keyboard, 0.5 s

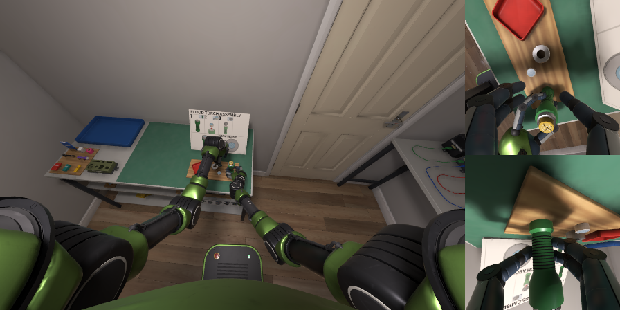R -7 904 517, -40 54 74, -88 0 -48, 24, tips 0 -21 145, 12 21 146, -12 19 146. L -64 827 537, -3 100 -6, 50 6 86, 54, tips 0 36 145, 12 -35 147, -12 -35 147. Camera 959, 0 82 57, 100 0 0

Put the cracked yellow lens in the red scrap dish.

R> x15 L> d41 r11 s13 i2 e4 l2
